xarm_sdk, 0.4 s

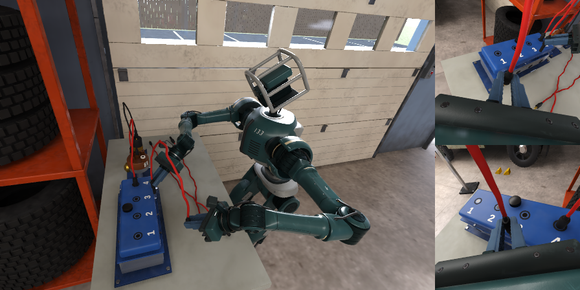R 578 103 204, 70 47 -53, 55 -83 0, 12. L 491 365 256, 65 -54 -53, -64 -77 0, 14. Base. Camera 603 813 839, -31 -78 -54, -95 31 8
right.set_servo_cartesian([577.9, 103.4, 204.4, -179.8, -57.7, 33.5])
right.set_gripper_position(97)
left.set_servo_cartesian([491.1, 365.0, 256.2, 179.7, -58.0, -39.6])
left.set_gripper_position(112)
base.move(0.0, 0.0, 0.0)

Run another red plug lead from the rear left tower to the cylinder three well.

right.set_servo_cartesian([642.9, 101.8, 200.2, -179.8, -57.6, 33.5])
right.set_gripper_position(3)
left.set_servo_cartesian([490.9, 364.9, 256.4, 179.7, -58.0, -39.6])
left.set_gripper_position(0)
